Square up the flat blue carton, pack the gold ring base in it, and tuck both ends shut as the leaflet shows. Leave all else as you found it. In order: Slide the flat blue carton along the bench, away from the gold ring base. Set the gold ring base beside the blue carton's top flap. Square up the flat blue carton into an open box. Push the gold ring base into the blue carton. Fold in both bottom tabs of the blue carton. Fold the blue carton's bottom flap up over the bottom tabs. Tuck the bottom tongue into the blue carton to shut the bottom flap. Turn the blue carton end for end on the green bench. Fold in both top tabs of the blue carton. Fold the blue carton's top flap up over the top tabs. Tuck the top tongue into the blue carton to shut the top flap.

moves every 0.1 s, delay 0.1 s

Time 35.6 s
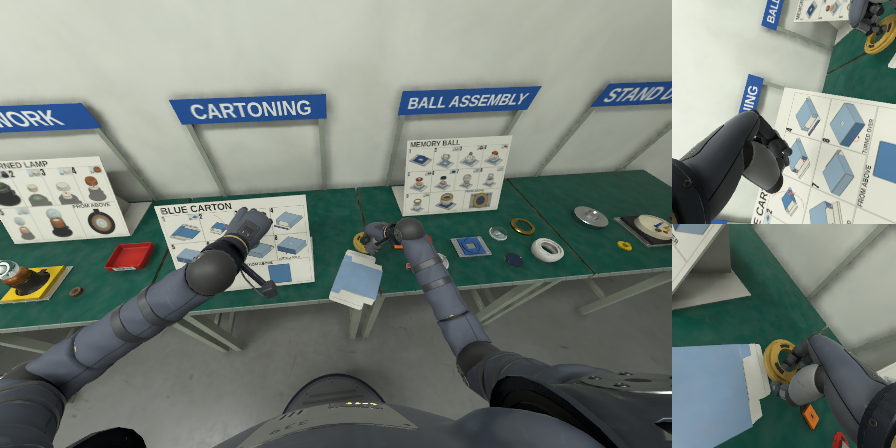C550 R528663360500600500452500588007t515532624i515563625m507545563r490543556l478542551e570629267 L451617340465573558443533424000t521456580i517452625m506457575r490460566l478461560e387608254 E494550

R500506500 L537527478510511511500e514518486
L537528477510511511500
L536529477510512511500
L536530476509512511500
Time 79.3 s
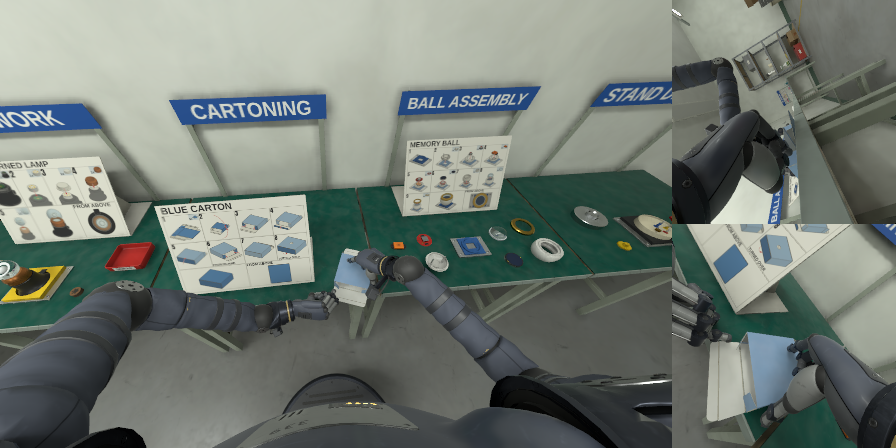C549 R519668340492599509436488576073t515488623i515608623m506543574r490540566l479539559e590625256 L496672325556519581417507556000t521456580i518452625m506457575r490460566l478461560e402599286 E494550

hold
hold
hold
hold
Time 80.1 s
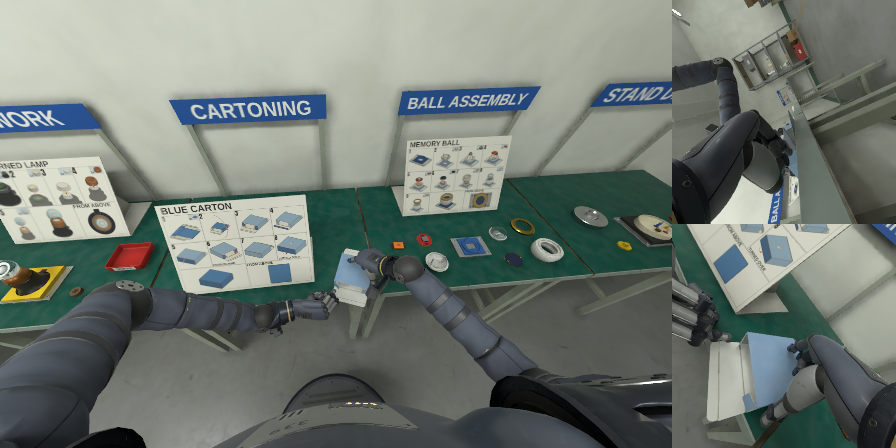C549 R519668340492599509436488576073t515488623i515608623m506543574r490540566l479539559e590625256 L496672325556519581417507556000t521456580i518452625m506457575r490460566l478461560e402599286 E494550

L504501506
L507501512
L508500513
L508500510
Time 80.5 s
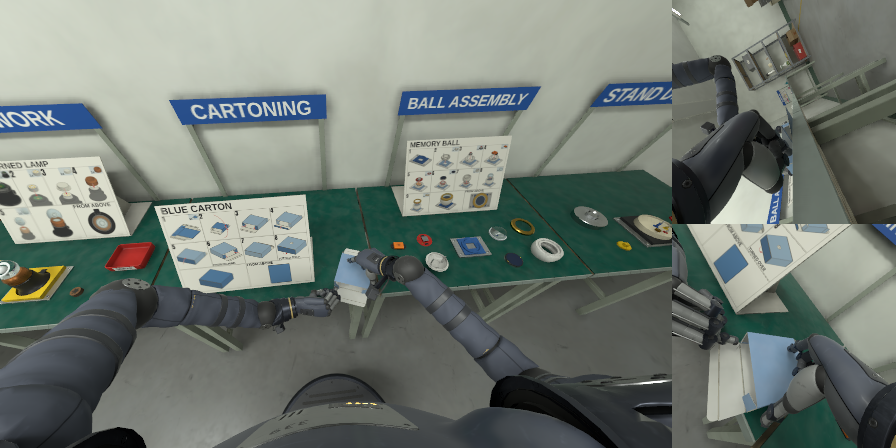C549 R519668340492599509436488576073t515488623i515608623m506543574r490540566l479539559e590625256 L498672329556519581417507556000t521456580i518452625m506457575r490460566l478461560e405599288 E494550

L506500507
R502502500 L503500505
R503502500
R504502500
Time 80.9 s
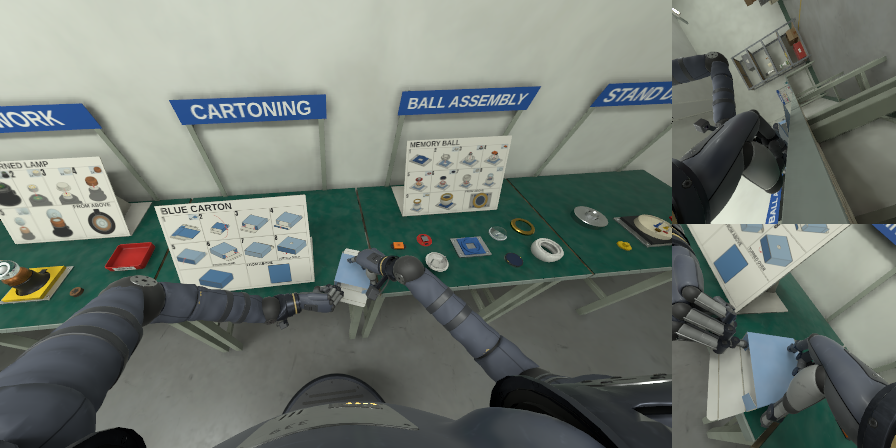C549 R520668340492599509436488576073t515488623i515608623m506543574r490540566l479539559e590625256 L500672331556519581417507556000t521456580i518452625m506457575r490460566l478461560e407599289 E494550

R504500500496500497500
R503498501493499494500
R501497502491499493500
R500497502491500493500
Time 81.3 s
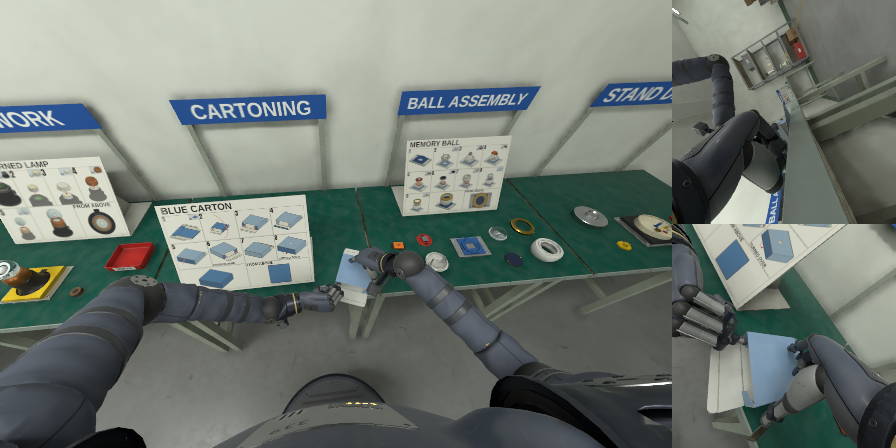C549 R521667340498600502434497575073t515488623i515608623m506543574r490540566l479539559e590624261 L500672331556519581417507556000t521456580i518452625m506457575r490460566l478461560e407599289 E494550

R498497501489504491500i499502499
R496497500488509490500 L501500498
R495499498492514493500 L502501491
R494502497496517497500i499501499 L504501483
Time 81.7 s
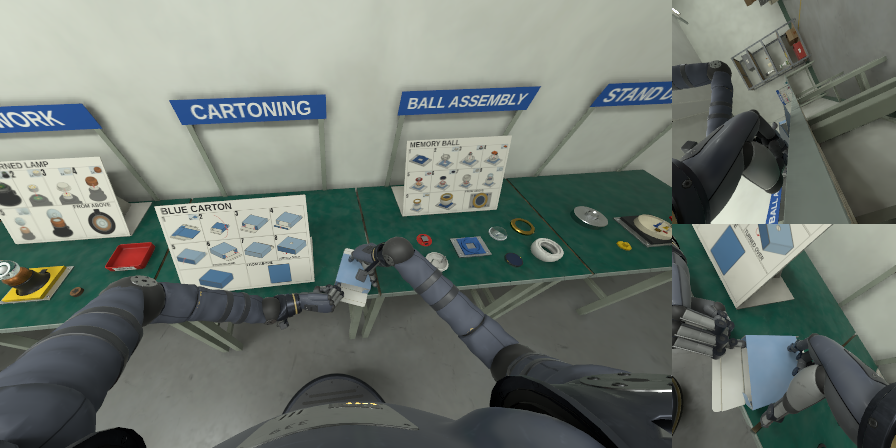C549 R519665339507599489444513582073t515488623i515608623m506543574r490540566l479539559e583625267 L500672329556519581417507556000t521456580i518452625m506457575r490460566l478461560e407600288 E494550

R494503496498518499500 L511502476503500499500
R494503496498519499500 L517504473507500499500
R494503496497519498500 L517506473
R494503497497517498500 L513507475
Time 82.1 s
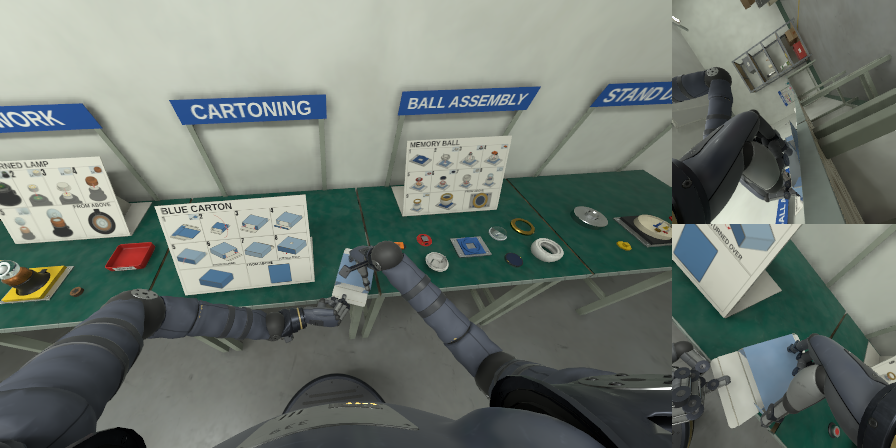C549 R516665338504599487467514593072t515488623i515607623m506543574r490540566l479539559e575629263 L506673318556514582417504556000t521456580i518452625m506457575r490460566l478461560e407606283 E494550

R497503497498511499500 L507504485
R500504498499505499500 L503501494
hold
hold
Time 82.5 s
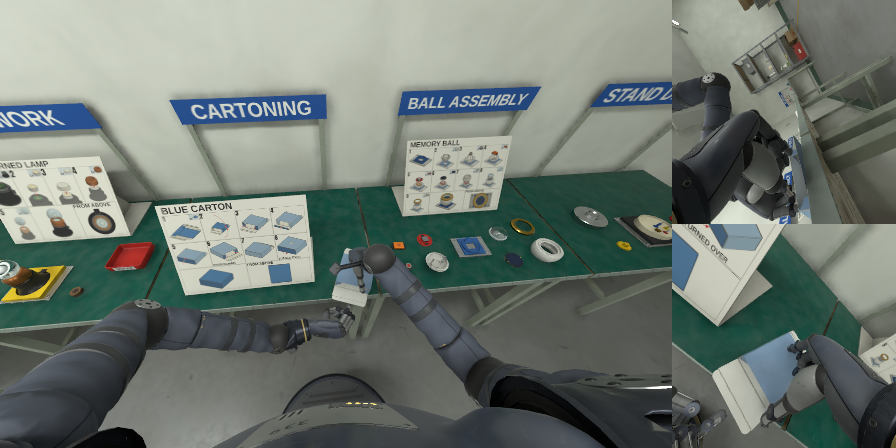C549 R515665337503599487476514596073t515488623i515607623m506543574r490540566l479539559e572630262 L508674314556513582417504556000t521456580i518452625m506457575r490460566l478461560e408608281 E494550

L501509501
L502517502
L503514507
L504506514500500500500
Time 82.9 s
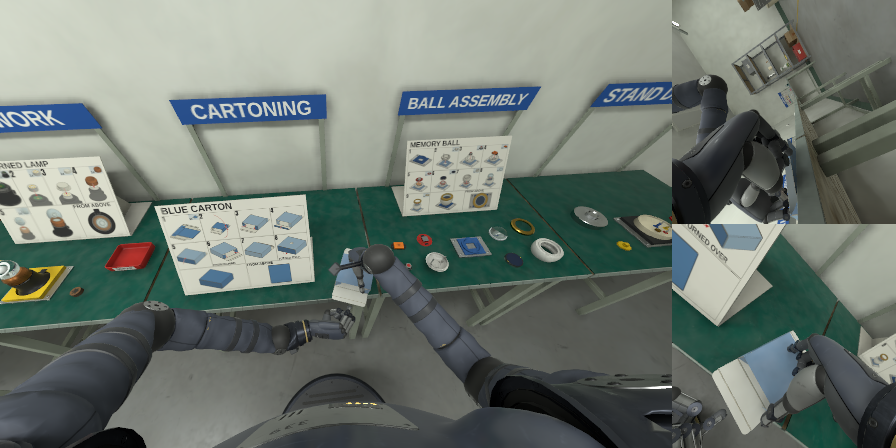C549 R515665337503599487476514596073t515488623i515607623m506543574r490540566l479539559e572630262 L508679315556513582417504556000t521456580i518452625m506457575r490460566l478461560e412610281 E494550

Ri499503498 L504501516
L503499513
L502495508500500500500
L501492503
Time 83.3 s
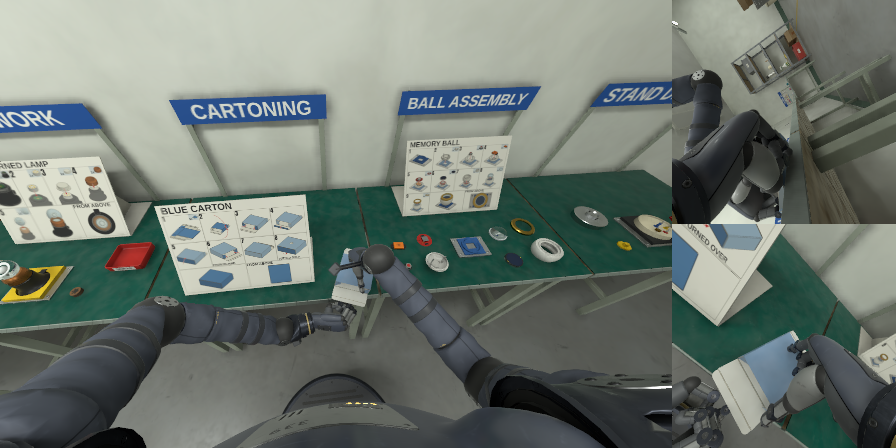C549 R515665337503599487476514596073t515488623i515608623m506543574r490540566l479539559e572630262 L510678320556513582417505556000t521456580i518452625m506457575r490460566l478461560e414609283 E494550

L499489502
L498488503
Ri500502498 L496489504i499500500
L494490504
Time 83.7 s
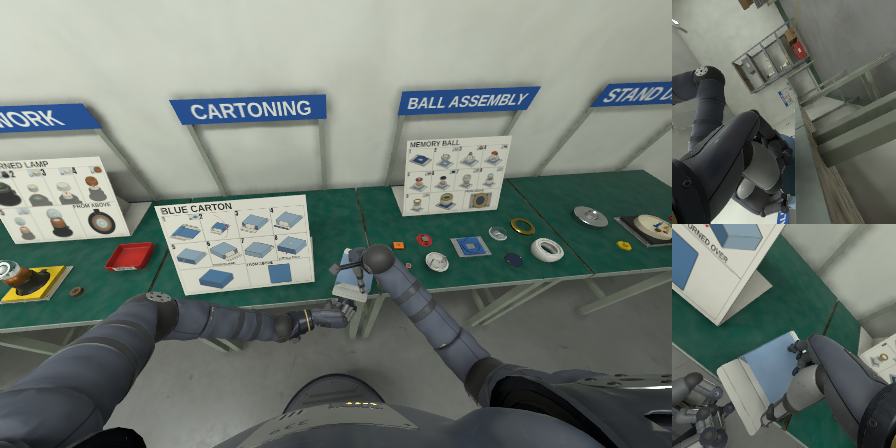C549 R515665337503599487476514596073t515488623i515608623m506543574r490540566l479539559e572630262 L509674321556513582417504556000t521456580i517452625m506457575r490460566l478461560e411606284 E494550

L494491507
L495493509
L497495507496497501500
L498496505491494501500
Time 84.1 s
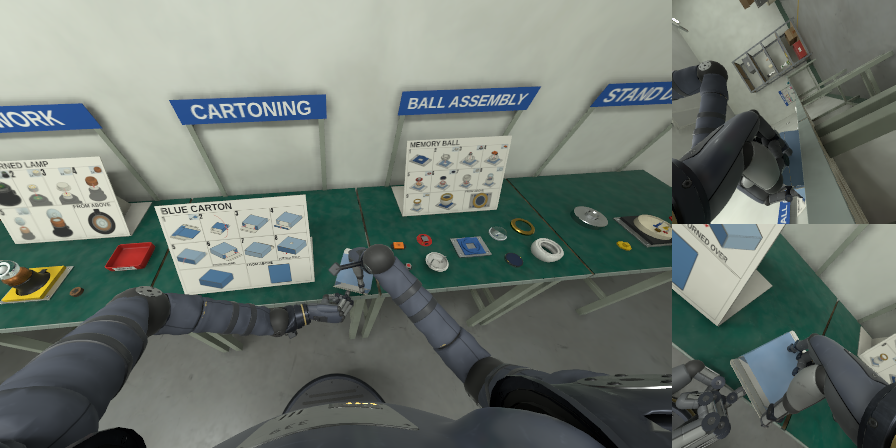C549 R515665337503599487476514596073t515488623i515608623m506543574r490540566l479539559e572630262 L506671324555515582416505554000t521456580i517452625m506457575r490460566l478461560e408604285 E494550

L500497504489493501500
L500497504489492502500
L500497505489492502500
L500497505490493502500
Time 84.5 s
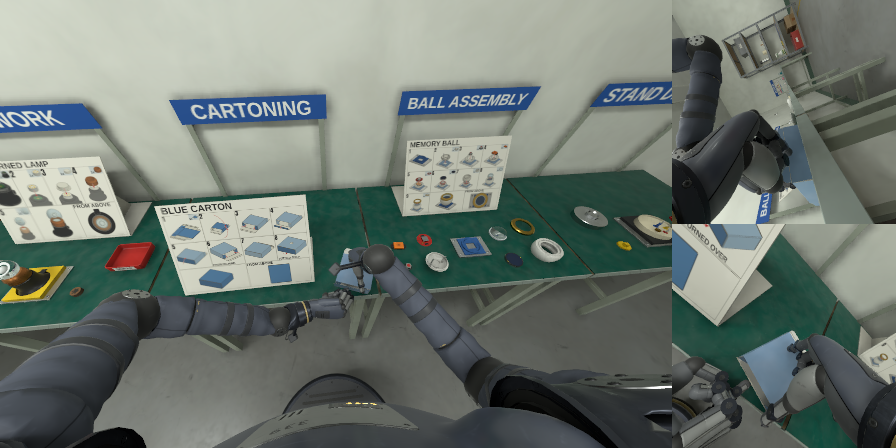C549 R515665337503599487476514596073t515488623i515608623m506543574r490540566l479539559e572630262 L506670326546528584411511545000t521456580i517452625m506457575r490460566l478461560e405604284 E494550

L499498507494495501500
Ri499502498 L499500507
L500501507500500500500
L501500506
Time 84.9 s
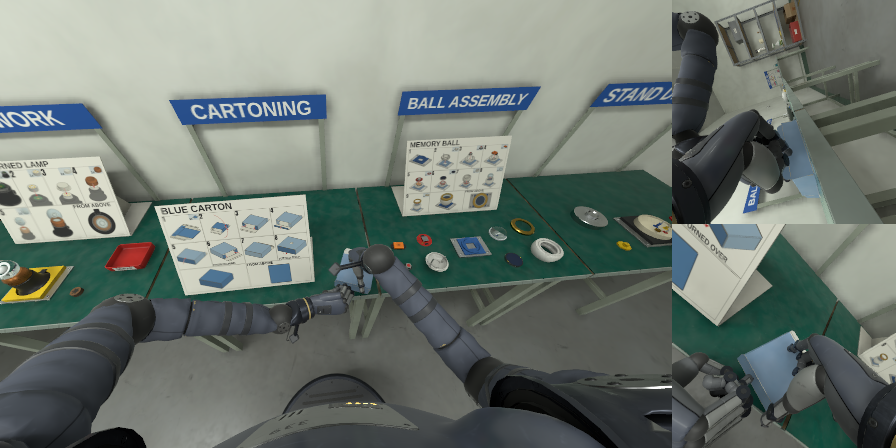C549 R515665337503599487476514596073t515488623i515608622m506543574r490540566l479539559e572630262 L505670328541535584409513539000t521456580i517452624m506457575r490460566l478461560e404604282 E494550

hold
L501500504i500499500
hold
hold
R501507498505501501500i500500499 L499500501500501500500
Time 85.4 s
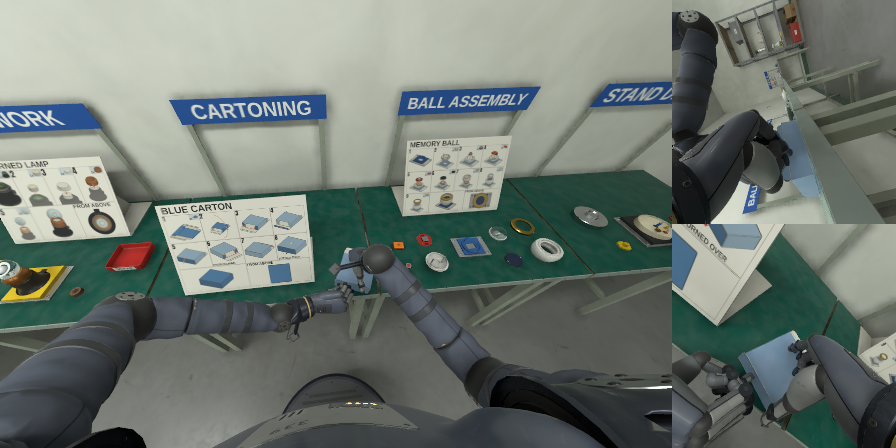C549 R515665337503599487476514596073t515488623i514609622m506543574r490540566l479539559e572630262 L506669329541535584409513539000t521456580i518454624m506457575r490460566l478461560e404604283 E494550

R502511496513501503500i501500500 L498498499i500498501
R503513494517501504500 L499491498500501500500
R503513494516501504500 L500485499
R501509496510500502500 L501488504
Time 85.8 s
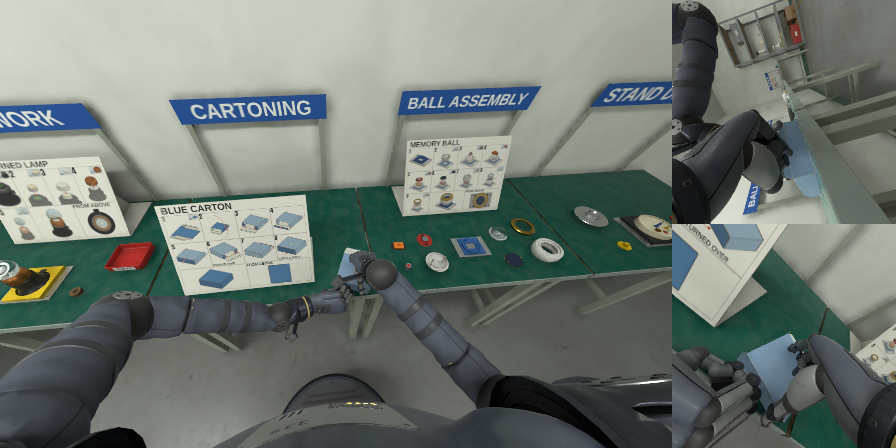C549 R515667337499600504477496597073t515488623i515608623m506543574r490540566l479539559e576631253 L505668328542535584409513540000t521456580i518453624m506457575r490460566l478461560e402603283 E494550

L502495508
Ri500499500 L503499510
R501503499i500498500 L503501510
R501503499 L502504507i499500500
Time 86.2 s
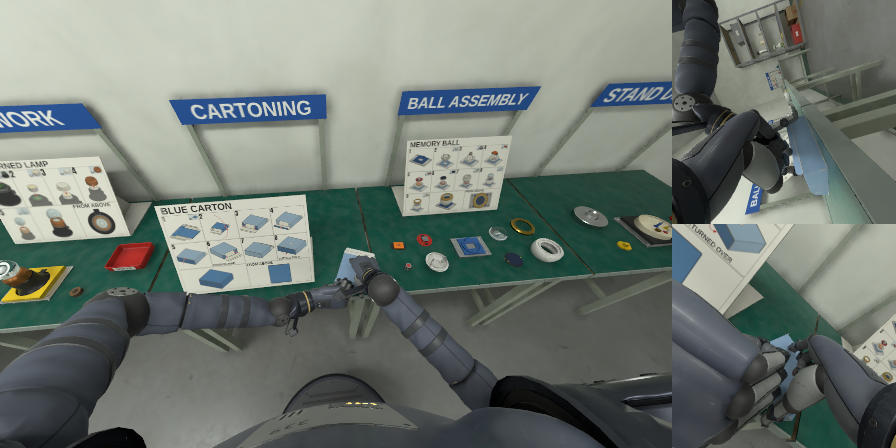C549 R515669337497599514477486596073t515488623i515609622m506543574r490540566l479539559e577631247 L506665331542535584409513540000t521456580i518452625m506457575r490460566l478461560e403601284 E494550

Ri500498500 L501506502
L499505498
Ri500498500 L498504494
L498504492
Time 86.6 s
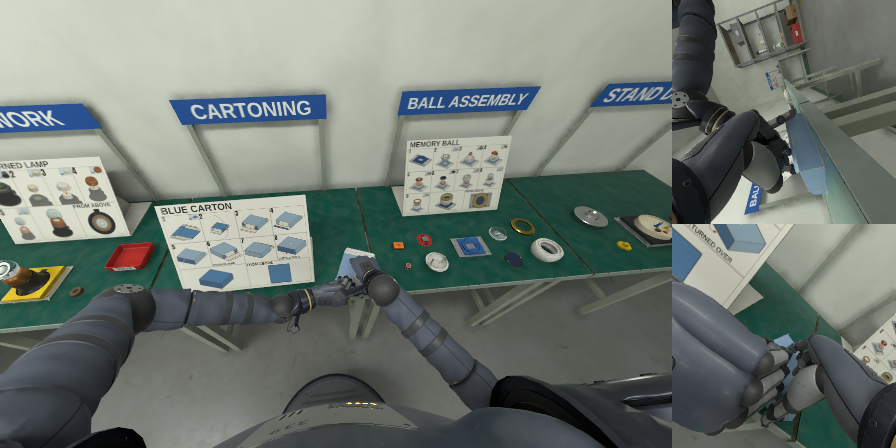C549 R515669337497599514477486596073t515488623i515609622m506543574r490540566l479539559e577631247 L506666332542535584409513540000t521456580i517452625m506457575r490460566l478461560e404601285 E494550

Ri500498500 L498503493
L498503494
L499504494
R503503500498496500500i501498500 L500504498
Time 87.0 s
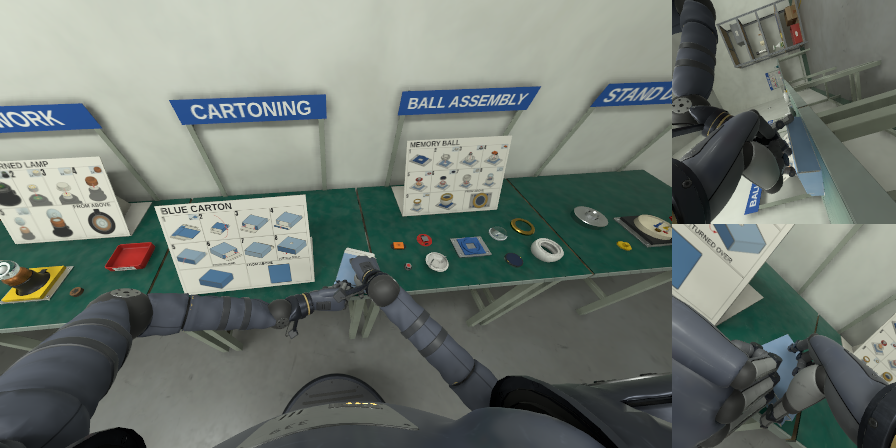C549 R515669337497599514477486596074t515487623i515609622m506543574r490540566l479539559e577631247 L505667329542535584409513540000t521456580i517451625m506457575r490460566l478461560e403602283 E494550

R504503501498492500500i501497501 L501502502i500501500
R504503502498491499500 L502501504
R503503502498491499500t497502501 L501500504i500502499
R502503502499491500500t496503501
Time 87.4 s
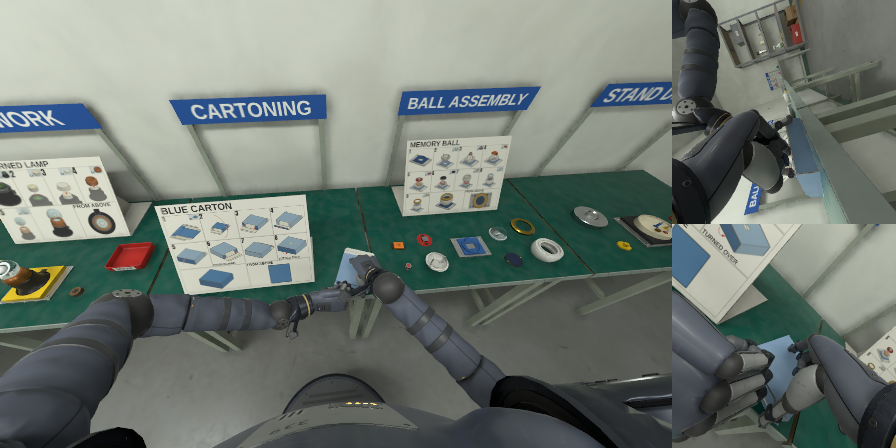C549 R516669337495599513469486594075t518486623i514608623m506543574r490540566l479539559e581629250 L506667329542535584409513540000t521456580i517451625m506457575r490460566l478461560e403602283 E494550

R502503502500493500500 L500499503i500503499
R502503501500495500500t495503501 L500497502i499500500
R501503500i502499500 L499495500i500501500
R500502500t495503501 L497497496i500503499
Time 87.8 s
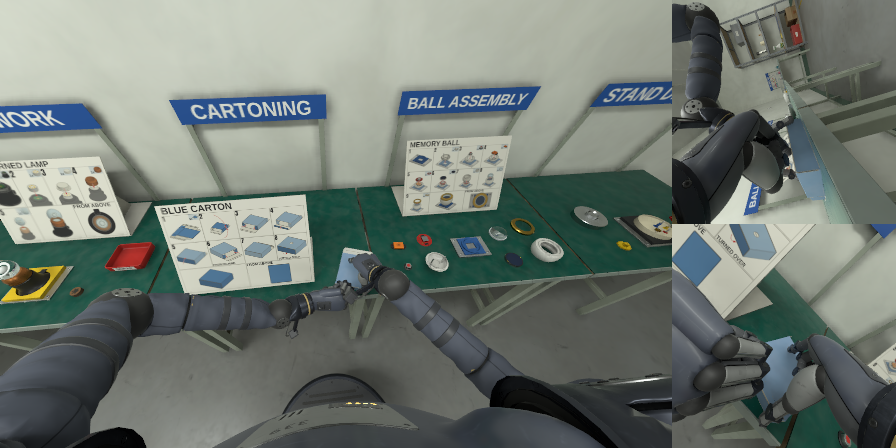C549 R516669338494599514460485590073t517487623i514607623m506543574r490540566l479539559e586627252 L506667329542535584409513540000t521456580i517451625m506457575r490460566l478461560e403602284 E494550

Ri502500500 L495502491i500501500
L495508494
R500502499500500500500i502501499 L498511500
L501508505
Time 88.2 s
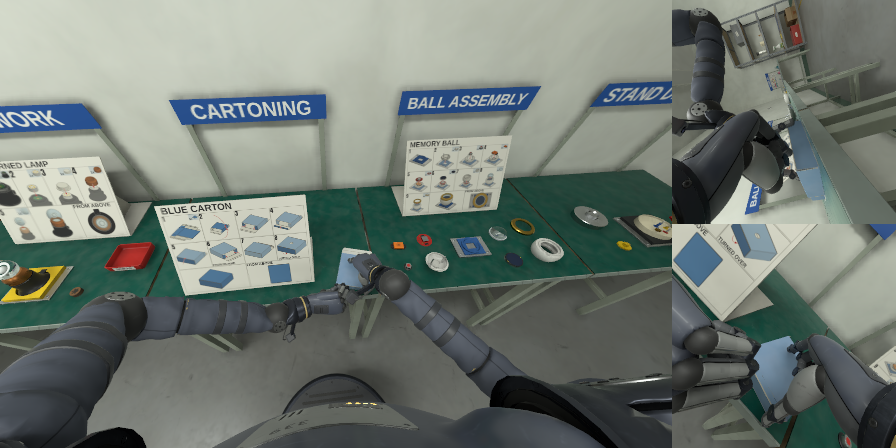C549 R516669338494599514459485590072t513488623i515606623m506543574r490540566l479539559e586627252 L504667327542535584409513540000t521456580i517453624m506457575r490460566l478461560e401602282 E494550

R500502500t500501500 L502504507
Rt501500500i501501499 L501502508
Rt502498500 Li500498501
R498502498499505499500t502498500i500502499 L498500495
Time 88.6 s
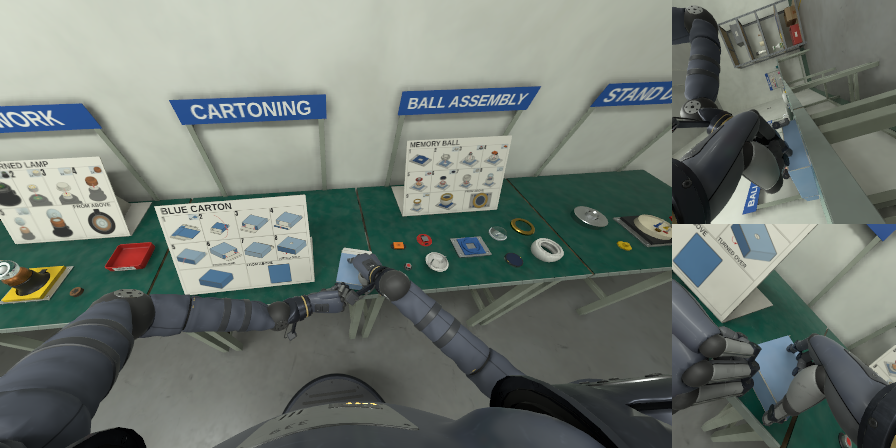C549 R516669338493599515460484590070t513490623i516607623m506543574r490540566l479539559e586627252 L504670329542535584409513540000t521456580i517454624m506457575r490460566l478461560e403602283 E494550

R495502497499511499500 L496500487
R492502496499514500500 L496500488
R492502497499514500500i499502499
R496502498499509499500 Li500501500
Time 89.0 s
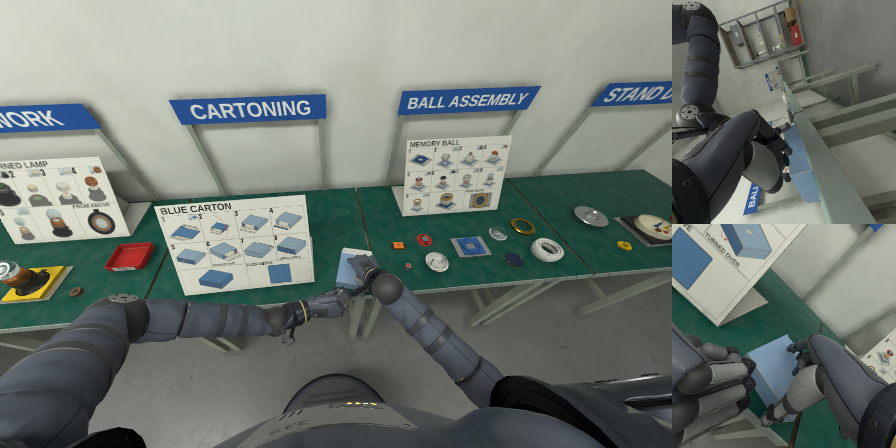C549 R514669337495599516474484595072t515488623i516607623m506543574r490540566l479539559e576631247 L503670325542535584409513540000t521456580i517451625m506457575r490460566l478461560e401603281 E494550

Ri500502499 L501500500
hold
hold
hold
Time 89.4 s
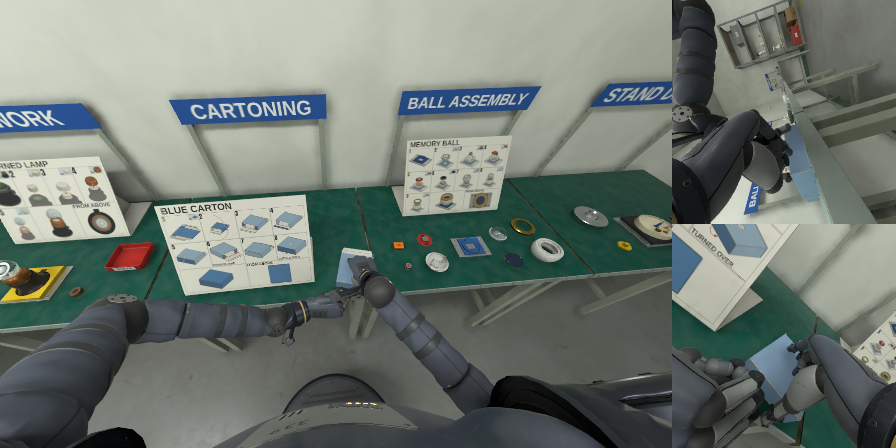C549 R513669337497599516478484596073t515488623i515608623m506543574r490540566l479539559e574632246 L503670325542535584409513540000t521456580i518453624m506457575r490460566l478461560e401603281 E494550

hold
R500495498 L499501487503497500500
R500488496499500500500i500501499 L499501471505495500500
R499486497499499500500i500501499 L507501458506494500500
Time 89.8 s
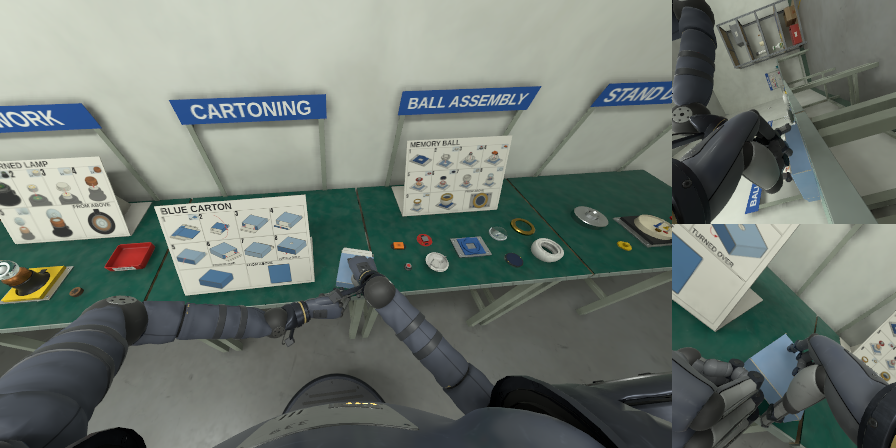C550 R513668336497599515478485596072t515488623i515606623m506543574r490540566l479539559e574632245 L503670321540533585408512538000t521456580i518453624m506457575r490460566l478461560e399607274 E494550

R500488499498496500500i500501500 L518501454506494500500
R501487501495485502500i500501500e527491524 L530502455506493500500
R502486504492474503500e541482538 L536502461506493500500
R503487508491469503500e542475547 L531502472506494500500
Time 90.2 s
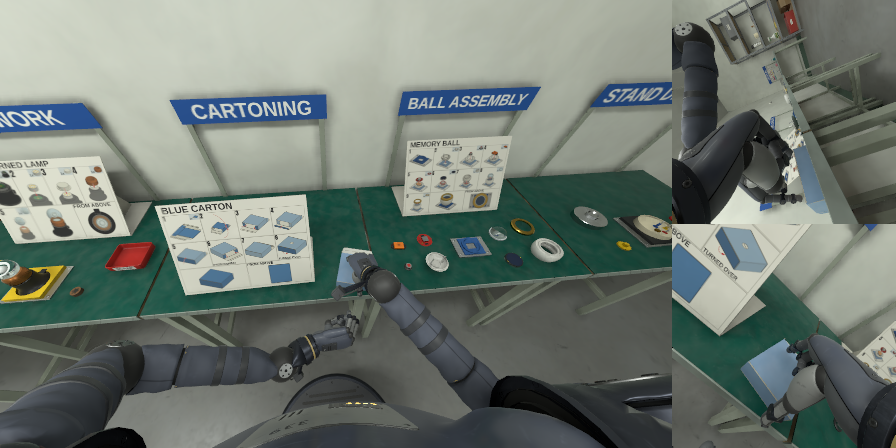C549 R513662336494599510464489593072t515488623i515606624m506543574r490540566l479539559e584628255 L512670303531526591405509530000t521456580i518453624m506457575r490460566l478461560e406620260 E494550

R503490511490468503500e534472549 L520501483506494501500
R502495514490468503500e523473548 L508501492
R502500516490468504500e511476545 L501500497501499500500
R503502517490469504500e499480542
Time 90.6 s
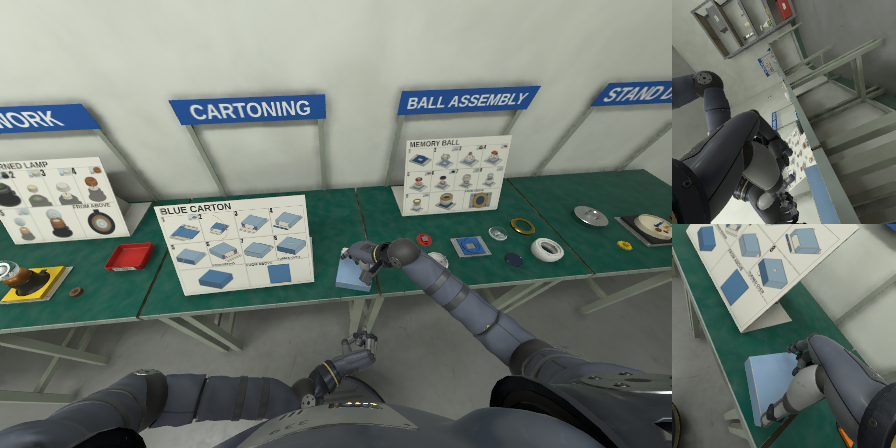C549 R513659340490599491426498567071t515488623i515605624m506543574r490540566l479539559e593617275 L518670297525520595403506524000t521456580i518453624m506457575r490460566l478461560e411625255 E494550

R503502515491469504500e488485539
R501502511491468504500
R500501507491470504500
R499500504495481503500
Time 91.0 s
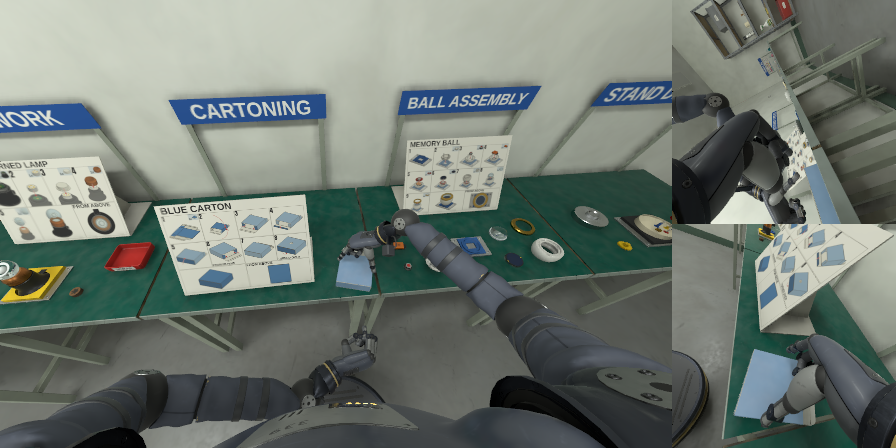C550 R515660344493597475405501532071t515488623i515605624m506543574r490540566l479539559e588612287 L518670296525520595403507524000t521456580i518453624m506457575r490460566l478461560e411624254 E494550

R499500501498493501500
hold
hold
hold
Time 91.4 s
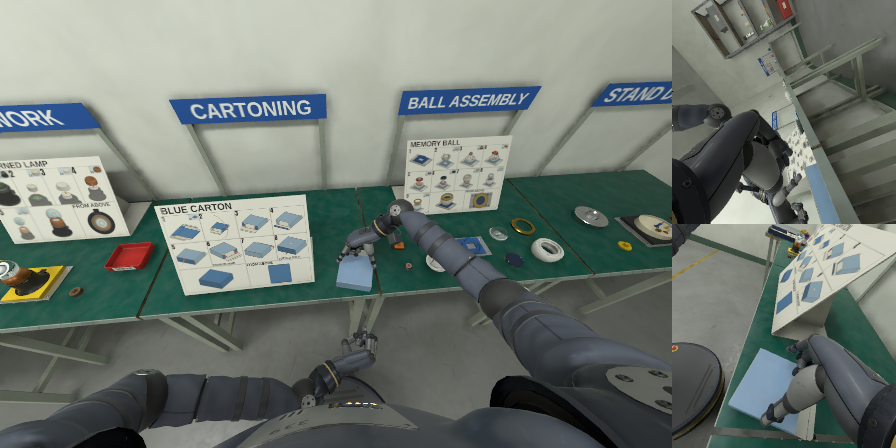C549 R515660345495595469401500516071t515488623i515605624m506543574r490540566l479539559e584610293 L518670296525520595403507524000t521456580i518453624m506457575r490460566l478461560e411624255 E494550

hold
Rt500499500i500502499m500500501
Rt501493497i501509496m499504512r500499505l500499502
Rt500485493i503517491m498527535r498509529l500500517
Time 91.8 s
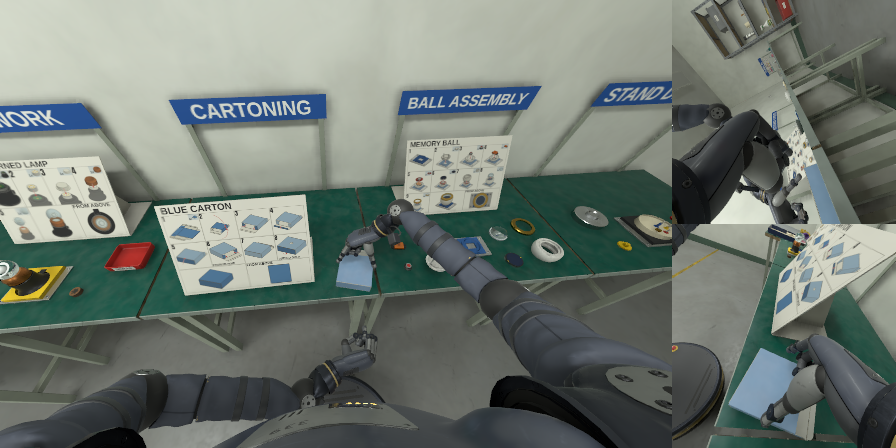C550 R515660345495595469401500516072t515488623i515605624m506543574r490540566l479539559e584610293 L518670296525520595403507524000t521456580i518453624m506457575r490460566l478461560e411624254 E494550

Rt501481487i505520487m498564537r496544547l497520540
Rt500483486i504518486m499577518r493581533l492562537
Rt502490490i503511490m500554499r499578507l490582505
Rt499496495i501506494m500523494r503541493l494559487
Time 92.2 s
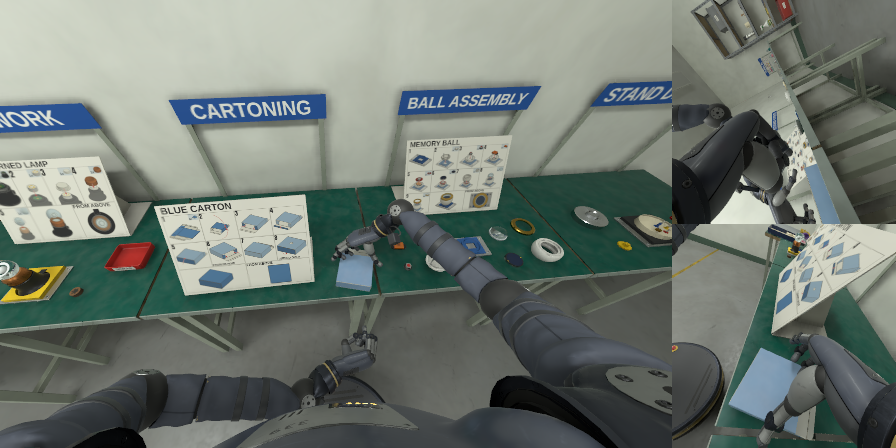C549 R515660345495595469401500516096t515466609i520626611m504614614r484601616l473580606e584610293 L518670296525520595403507524000t521456580i518453624m506457575r490460566l478461560e411624255 E494550

Rt499499499m500510496r503516492l499525484
Rr501507496l501506493
R500504500t500504505i500495505m500498504r500498503l502497503
R500513500i500495504m500496504r500496504l501497503
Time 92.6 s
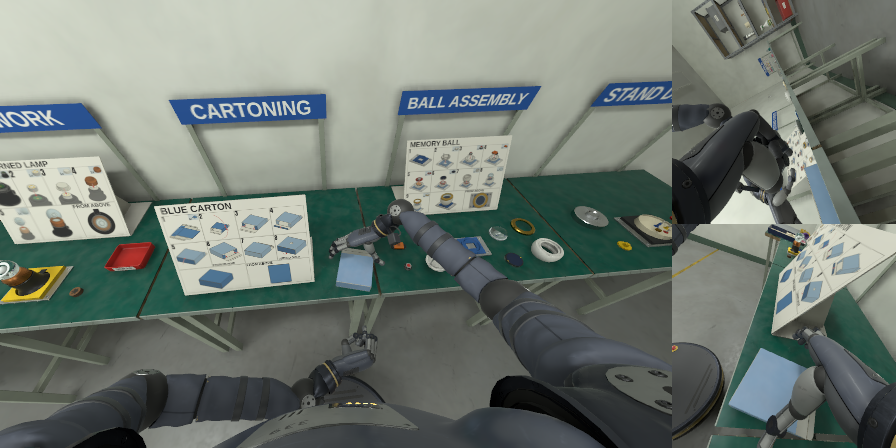C549 R515660345495595469401500516096t515464607i521630607m504629609r487629606l470622587e584610293 L518670296525520595403507524000t521456580i518453624m506457575r490460566l478461560e411624255 E494550

R500521499t500505505i500494505m500495505r500494505l501499502
R500525499t500505503i500494504m500495504r500496503l501498502
R500524499
R500518500r500498501
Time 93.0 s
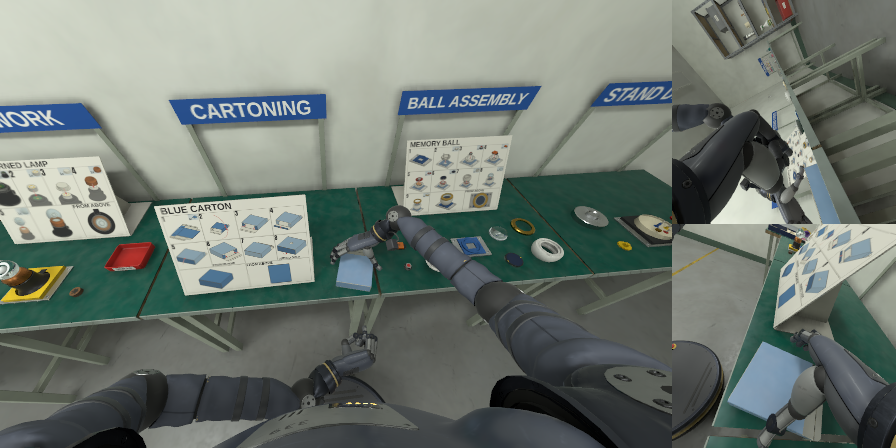C549 R515667345495595469401500516096t515470612i521623613m504624615r487623611l471619590e581612292 L518670296525520595403507524000t521456580i518453624m506457575r490460566l478461560e411624255 E494550

R500510500t500500501i500501500m500499500
R500504500t500501501i500499501m500498501
Rt500503501i500497501r500494504l500495504
Rt500504502i500496502m500497502r500493505l500494505
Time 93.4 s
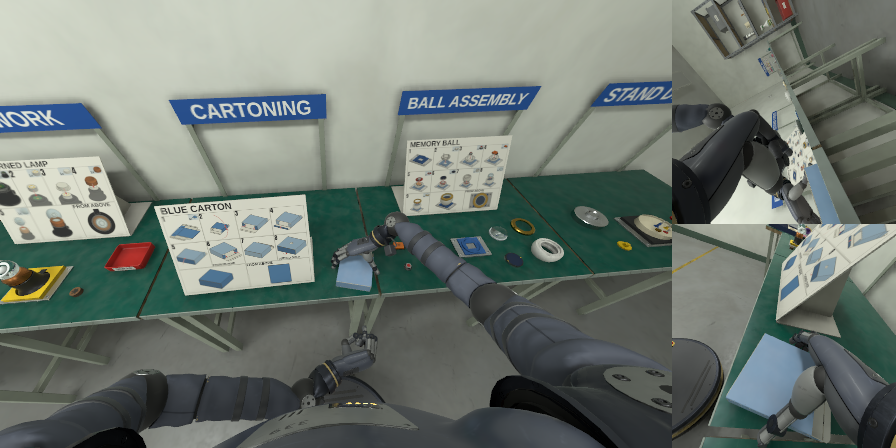C549 R515673345495595469401500516096t515472614i521621615m504621616r488621612l472617592e580613292 L518670296525520595403507524000t521456580i518453624m506457575r490460566l478461560e411624255 E494550

Rt500505502i500496502m500496502r500493505l500494505
Ri500497502
Rl500498502
Rt500503501i500498501m500498501r500498501
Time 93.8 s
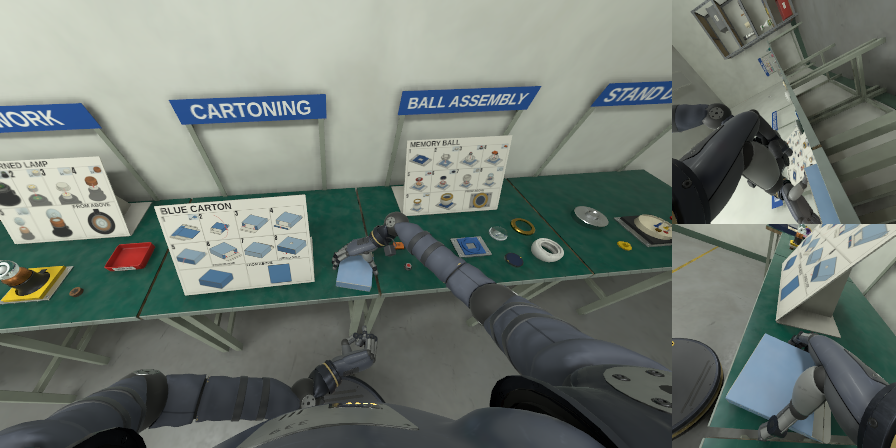C549 R514673345495595469401500516096t516477616i521615617m504616619r488613618l472612597e580613292 L518670296525520595403507524000t521456580i518453624m506457575r490460566l478461560e411624255 E494550

Rt500503502i500498502m500498502r500498501l500499501
Rr500498501
R501499500t499503502i500498502m500498502r500498501l501500500
R500495500t499504502i500497502m500497502r500497502
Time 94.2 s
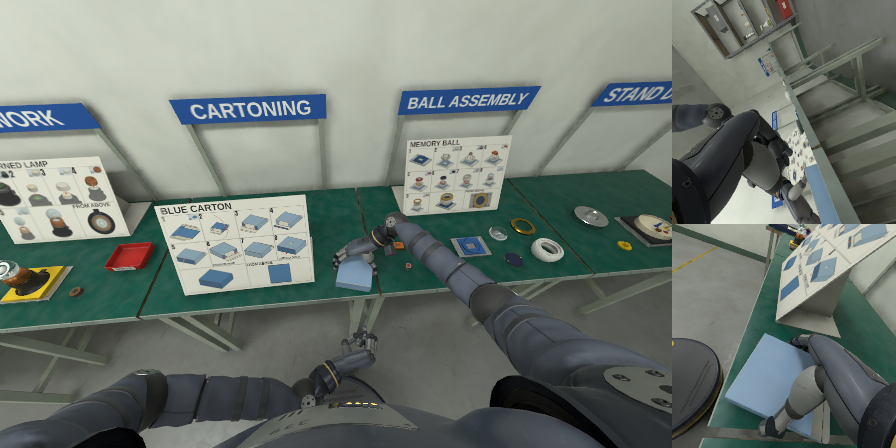C549 R515672345495595470401500516096t516480618i521613620m504614621r488611619l472613596e580613292 L518670296525520595403507524000t521456580i518453624m506457575r490460566l478461560e411624255 E494550

R500490500i500496502m500497502
R500486500t500505502i500496502m500497501
R500487500t500506502i500496502m500496501
Rr500498501l499500500
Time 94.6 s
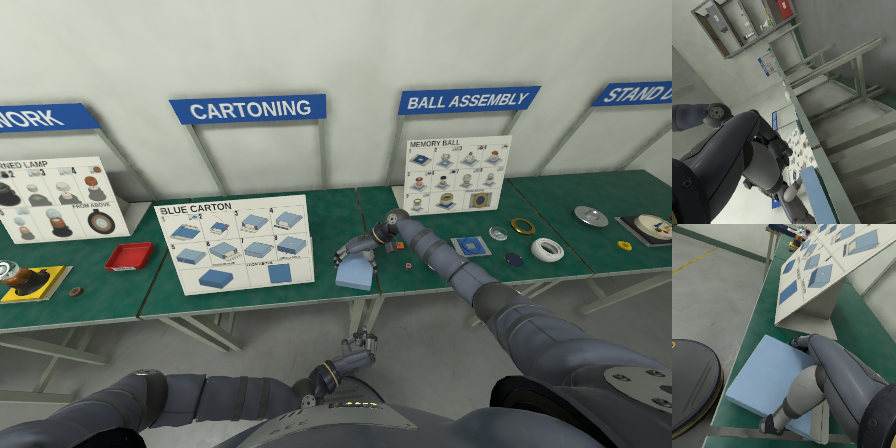C549 R515668345495595469401500516096t515483619i521611621m504611623r488610620l472613596e581613292 L518670296525520595403507524000t521456580i518453624m506457575r490460566l478461560e411624255 E494550

R500498500i500495502r500497501
Rt498503501m500498501
Ri500494502r500496501
R500497499500504500500r500497501
R501494497500512500500
